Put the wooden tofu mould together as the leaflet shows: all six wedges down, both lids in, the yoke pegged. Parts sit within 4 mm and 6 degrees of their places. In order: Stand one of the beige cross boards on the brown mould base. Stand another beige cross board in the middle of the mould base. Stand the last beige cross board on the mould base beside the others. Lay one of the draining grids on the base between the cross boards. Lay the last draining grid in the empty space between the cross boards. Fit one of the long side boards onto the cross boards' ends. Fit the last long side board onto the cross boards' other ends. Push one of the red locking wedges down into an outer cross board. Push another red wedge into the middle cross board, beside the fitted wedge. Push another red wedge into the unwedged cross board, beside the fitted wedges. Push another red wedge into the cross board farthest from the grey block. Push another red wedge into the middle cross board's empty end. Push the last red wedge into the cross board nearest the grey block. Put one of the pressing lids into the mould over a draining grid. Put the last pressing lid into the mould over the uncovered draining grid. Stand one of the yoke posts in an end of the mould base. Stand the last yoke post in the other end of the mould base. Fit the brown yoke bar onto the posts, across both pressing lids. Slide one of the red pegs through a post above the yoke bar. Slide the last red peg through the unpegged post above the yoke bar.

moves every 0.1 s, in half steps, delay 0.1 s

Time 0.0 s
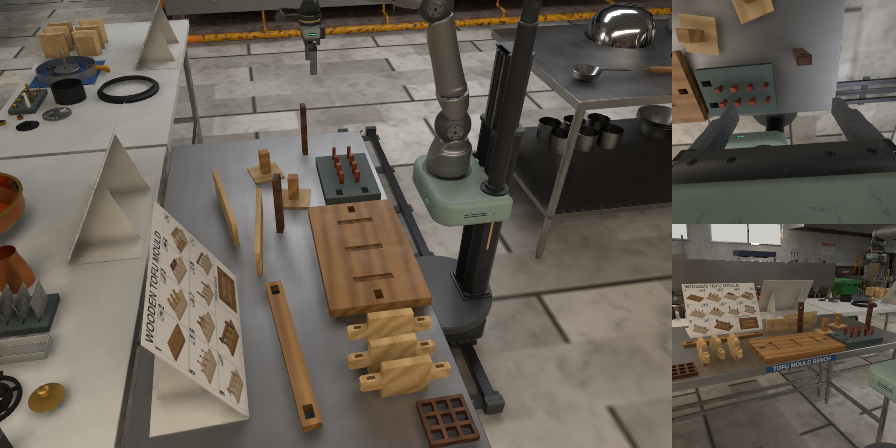C538 R478664654500600500484500599110e568614642

hold
B500501503
B500504510
B500508520
B500512530
B501516540
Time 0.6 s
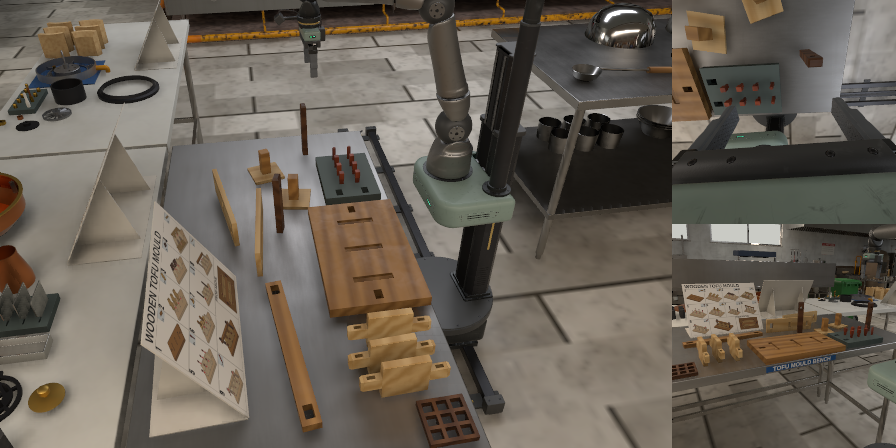C538 R478664644500600500478500598110e568614637

B501519548
B502522556
B504526563
B505529568
B507530573
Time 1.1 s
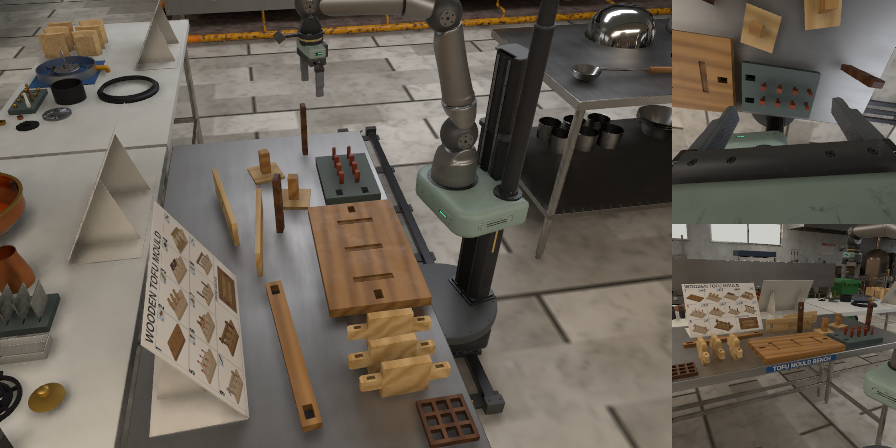C538 R481664609500600500460500592110e570614622

B509531577
B511532579
B514532579
B515530578
B516529577
